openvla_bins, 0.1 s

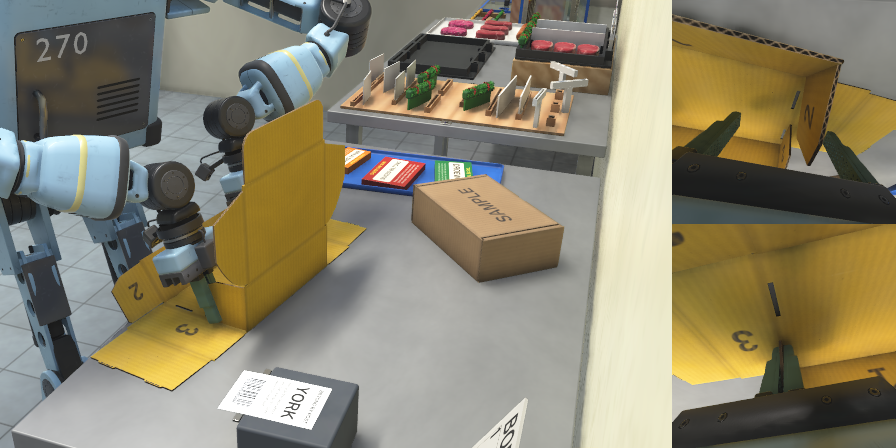R -182 135 1179, 32 91 25, 45 -38 81, 3. L -112 11 1367, 33 91 24, 49 -39 78, 110. Base. Camera 659, 2 -90 -44

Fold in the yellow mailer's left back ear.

128 128 128 128 128 128 8 124 126 132 128 127 130 255 128 128 128
